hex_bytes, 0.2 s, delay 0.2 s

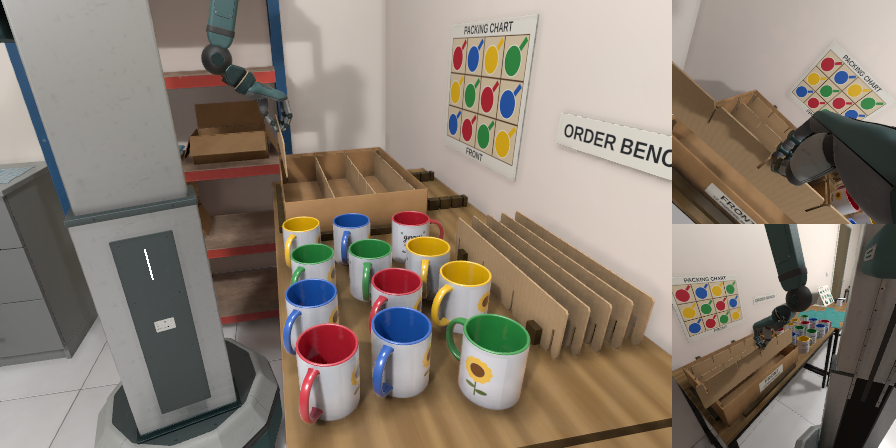R -171 206 1156, 13 99 8, 96 -14 24, 0, tips 15 40 123, 21 52 125, 3 51 124. Base. Camera 442, -2 41 91, 100 5 0

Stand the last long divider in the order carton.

82D7F58017FD7F37FFFE97EF8008008008008008008008007AC8007FA
